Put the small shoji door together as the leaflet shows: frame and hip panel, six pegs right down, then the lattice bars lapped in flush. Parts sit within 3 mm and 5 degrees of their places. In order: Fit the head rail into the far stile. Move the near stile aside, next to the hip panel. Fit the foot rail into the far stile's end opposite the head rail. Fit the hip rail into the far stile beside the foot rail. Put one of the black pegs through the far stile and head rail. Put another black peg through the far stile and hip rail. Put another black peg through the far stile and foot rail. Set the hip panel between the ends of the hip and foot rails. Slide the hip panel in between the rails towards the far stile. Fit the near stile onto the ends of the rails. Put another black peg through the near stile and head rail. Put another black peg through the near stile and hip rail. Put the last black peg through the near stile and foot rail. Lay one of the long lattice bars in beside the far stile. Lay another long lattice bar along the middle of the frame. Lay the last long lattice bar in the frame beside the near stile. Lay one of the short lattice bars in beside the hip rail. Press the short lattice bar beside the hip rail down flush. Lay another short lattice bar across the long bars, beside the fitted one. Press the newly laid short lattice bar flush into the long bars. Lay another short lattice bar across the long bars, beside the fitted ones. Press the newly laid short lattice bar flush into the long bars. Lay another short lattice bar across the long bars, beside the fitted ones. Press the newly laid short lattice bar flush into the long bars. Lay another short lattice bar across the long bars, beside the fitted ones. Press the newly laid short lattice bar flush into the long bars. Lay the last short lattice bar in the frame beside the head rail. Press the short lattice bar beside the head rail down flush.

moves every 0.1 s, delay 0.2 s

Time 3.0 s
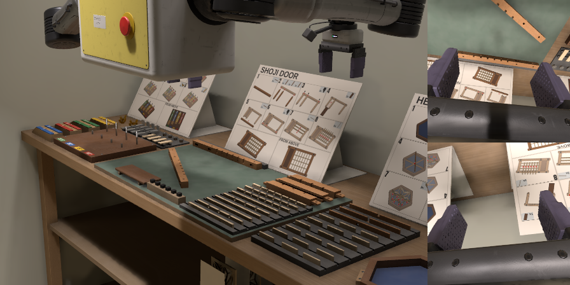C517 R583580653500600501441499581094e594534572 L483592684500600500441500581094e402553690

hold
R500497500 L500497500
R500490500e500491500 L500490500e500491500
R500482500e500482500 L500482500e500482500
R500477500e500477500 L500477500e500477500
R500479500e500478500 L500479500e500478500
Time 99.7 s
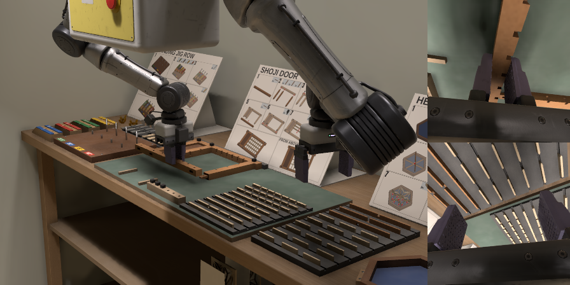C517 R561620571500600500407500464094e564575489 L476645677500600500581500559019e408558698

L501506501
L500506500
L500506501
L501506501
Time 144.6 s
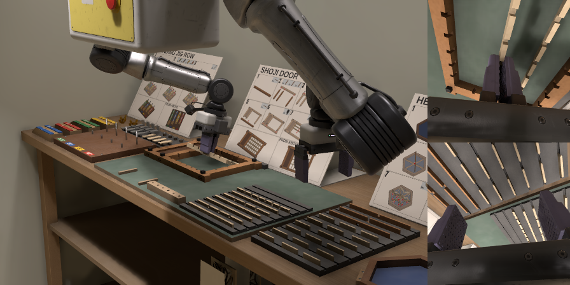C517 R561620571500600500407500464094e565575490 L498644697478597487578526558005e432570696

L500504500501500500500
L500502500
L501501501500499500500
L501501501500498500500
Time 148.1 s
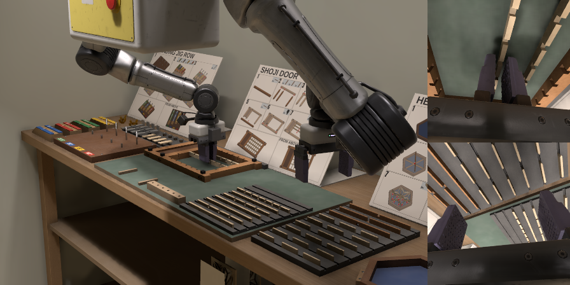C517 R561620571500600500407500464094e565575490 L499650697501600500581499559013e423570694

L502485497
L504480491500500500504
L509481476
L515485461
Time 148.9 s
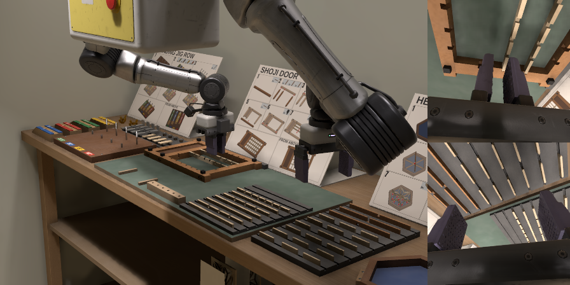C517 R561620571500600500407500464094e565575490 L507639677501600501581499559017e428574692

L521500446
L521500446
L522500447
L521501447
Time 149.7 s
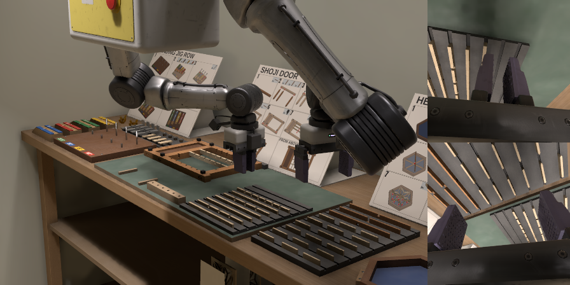C517 R561620571500600500407500464094e565575490 L524640633500600500581500559017e452591671

L515508461
L511506473
L506503486
hold
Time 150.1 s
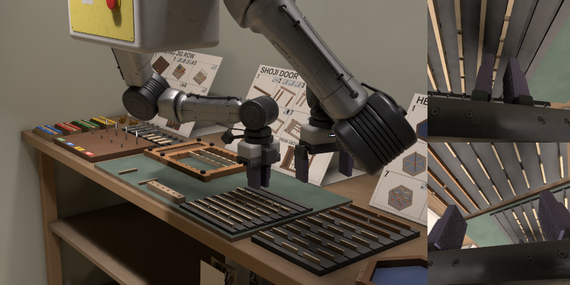C517 R561620571500600500407500464094e565575490 L531643617500600500581500559017e461595659

hold
hold
L501508501
L502515502
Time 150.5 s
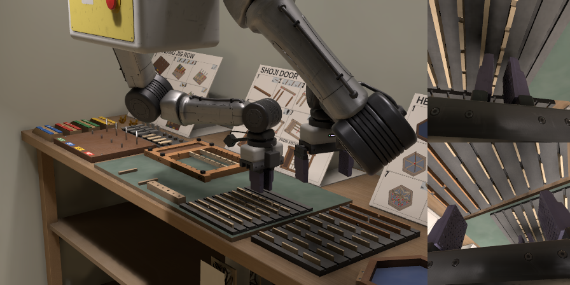C517 R561620571500600500407500464094e565575490 L531643615500600500581500559017e462595658

L501517502
L500514501
L500508500
L500503500
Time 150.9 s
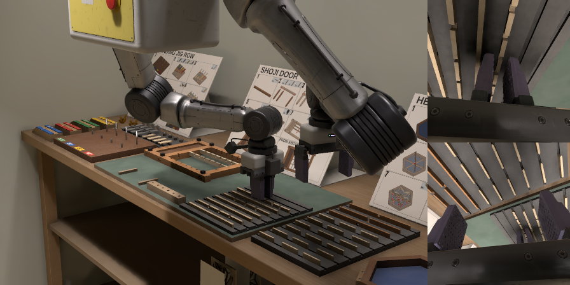C517 R561620571500600500407500464094e565575490 L532650616500600500581500559017e461596657

hold
L500500500500500500483
hold
hold
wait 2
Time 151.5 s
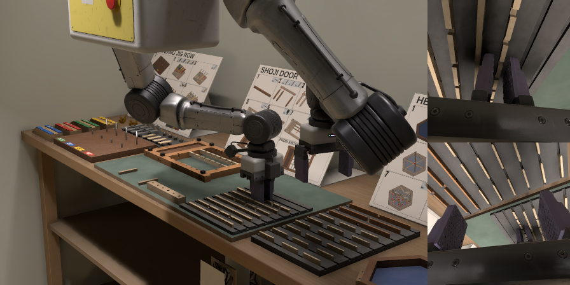C517 R561620571500600500407500464094e565575490 L532650616500600500581500559017e461596657

hold
L500499500
L500495500
L500490500
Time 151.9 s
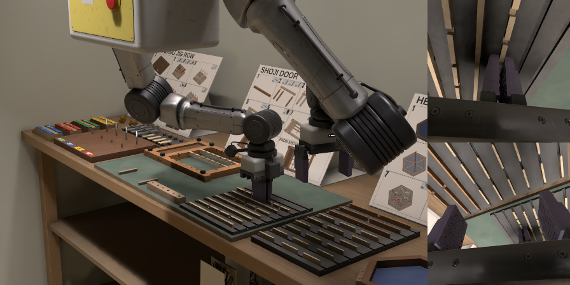C517 R561620571500600500407500464094e565575490 L532650616500600500581500559005e461596657

L500484502
L498479505500500501500
L491479516499500502500
L484483528499500503500
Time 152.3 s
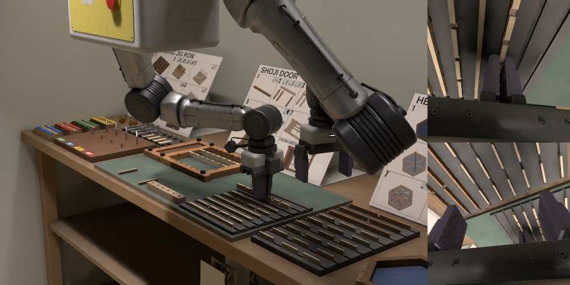C517 R561620571500600500407500464094e565575489 L532645616500600500581500559005e461595659

L478488540498500504500
L475490545498500504500
L473493548498500504500
L473495547498500504500
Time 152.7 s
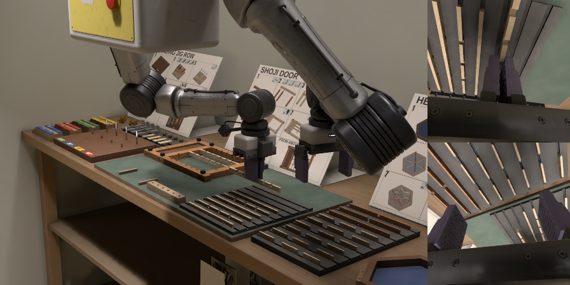C517 R561620571500600500407500464094e565575489 L525639629496600498581505559005e453591670

L473498547497500505500
L474499548497500505500
L473500549498500504500
L473501548498500504500
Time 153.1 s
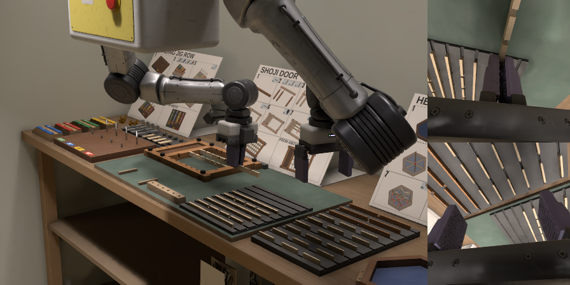C517 R561620571500600500407500464094e565575489 L514637649490599494580512558005e441584682

L473503547498500504500
L474504546498500504500
L475507545498500504500
L476509543498500504500
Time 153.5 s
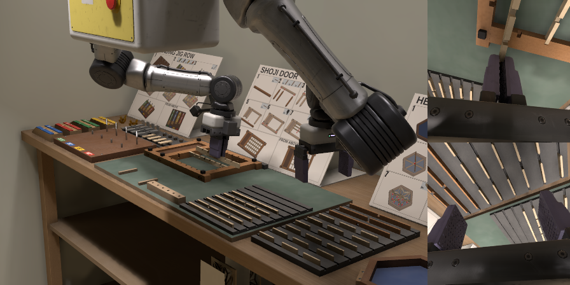C517 R561620571500600500407500464094e565575489 L502637669485598491580518558005e430576691

L477511540498500504500
L480511536498500503500
L487510524
L494508512500500501500
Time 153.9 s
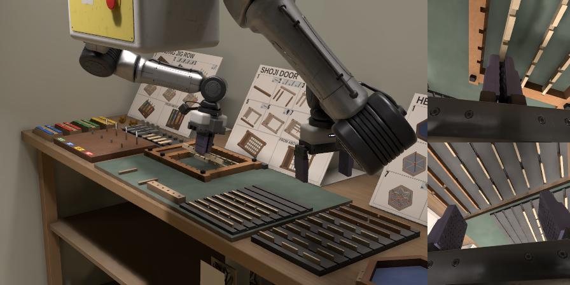C517 R561620571500600500407500464094e565575489 L492641686479597488578524557005e424570695

hold
L499501501
hold
L500500500
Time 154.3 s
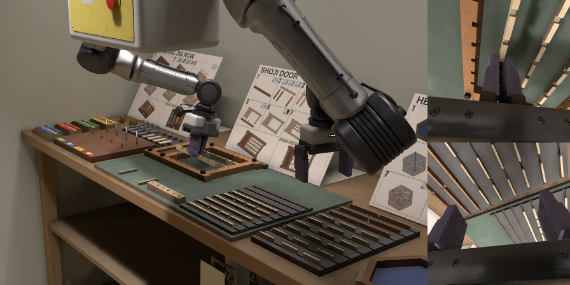C517 R561620571500600500407500464094e565575489 L490644691478597487578526557005e424570695

hold
hold
hold
hold
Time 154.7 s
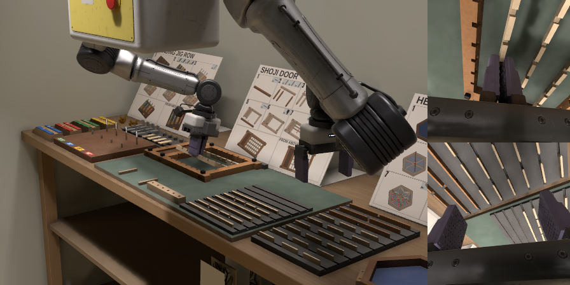C517 R561620571500600500407500464094e565575490 L490644691478597487578526557005e424570695

hold
L501504500
L501507500
L501507500
L500504500501499500500
L501502501
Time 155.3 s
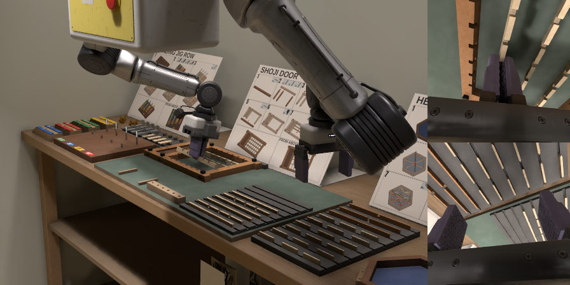C517 R561620571500600500407500464094e565575490 L490646691478597487578526557005e425571694

L501502501500499500500
hold
L501501500500498500500
L502500499
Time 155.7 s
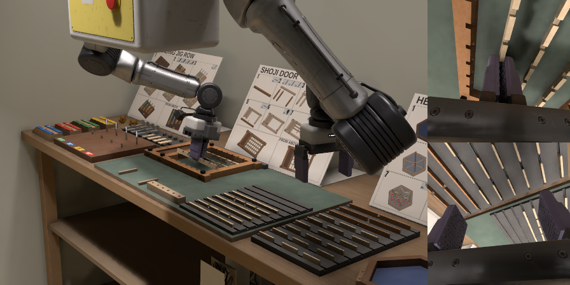C517 R561620571500600500407500464094e565575490 L490647691478597487577526558005e425571694

L504500498
L504501498499500499500
L503502500498500498500
hold
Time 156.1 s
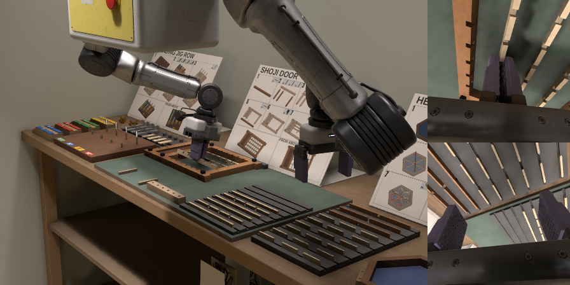C517 R561620571500600500407500464094e565575490 L491647690478597486577526558005e426571694

L502501503501501498500
L501502502505501493500
L501502502509500487500
L500502502511500485500
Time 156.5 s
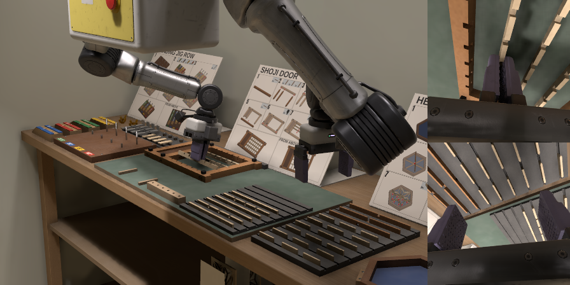C517 R561620571500600500407500464094e565575490 L491647690482598487579522557005e424571694

L501502502510500486500
L501503501506500491500
L501504501
L501505501
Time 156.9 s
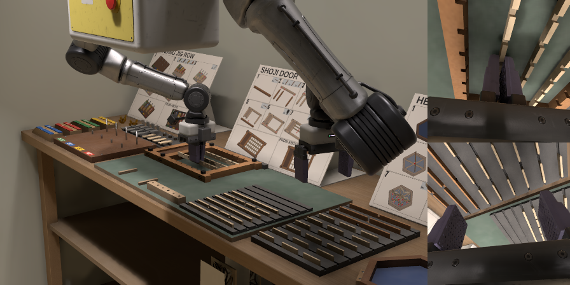C517 R560621571500600500407500464094e565575490 L491648690500600499581500559005e416569693

L501505501
L501503501
hold
hold
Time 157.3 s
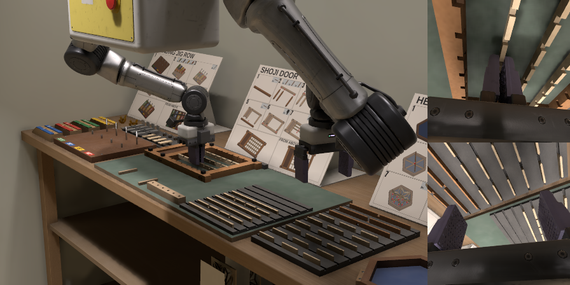C517 R561620571500600500407500464094e565575489 L491650690500600500581500559005e416570693

L500500500
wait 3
L501500500500500500510
L501500500500500500508
hold
hold
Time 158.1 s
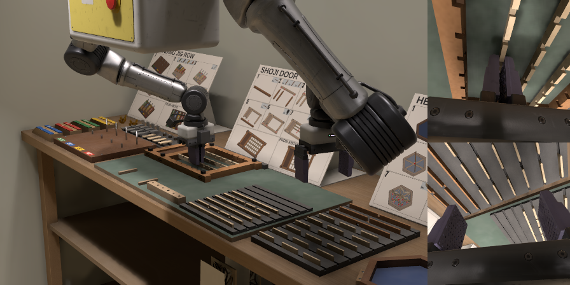C517 R561620571500600500407500464094e565575490 L491650690500600500581500559005e416570693

L499498500
L499495501
L500490499
L503483495
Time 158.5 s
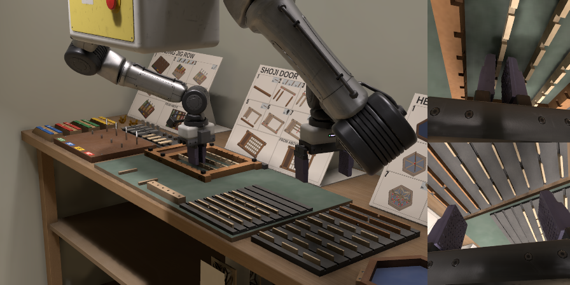C517 R561620571500600500407500464094e565575490 L491649690500600500581500559013e416569693

L508480485500500500504
L514482470
L519487456
L522490450
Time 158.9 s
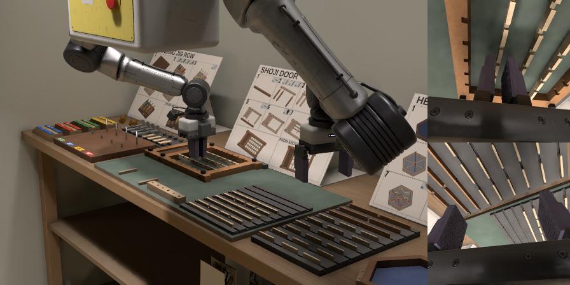C517 R561620571500600500407500464094e565575490 L493642687500600500581500559013e417569693

L523492449
L523494448
L523497447
L523499448
